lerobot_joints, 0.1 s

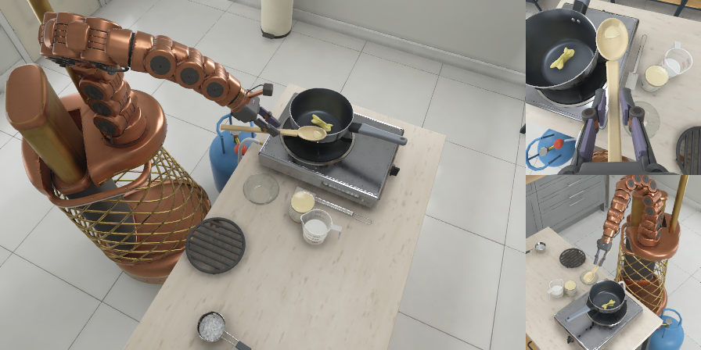R joints 33 0 20 29 122 -9 20, 489 -346 251, 63 -31 -71, -43 -90 1, 20. Torso joints 581. Camera 223 -995 1085, 18 51 -84, 94 -33 0
{"j1.pos": 32.6, "j2.pos": 0.3, "j3.pos": 19.5, "j4.pos": 28.7, "j5.pos": 122.3, "j6.pos": -8.8, "j7.pos": 20.4, "grip.pos": 21, "t1.pos": 581.2}

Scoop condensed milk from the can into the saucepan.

{"j1.pos": 28.4, "j2.pos": 0.2, "j3.pos": 15.8, "j4.pos": 29.2, "j5.pos": 124.6, "j6.pos": -8.1, "j7.pos": 27.1, "grip.pos": 0, "t1.pos": 581.2}
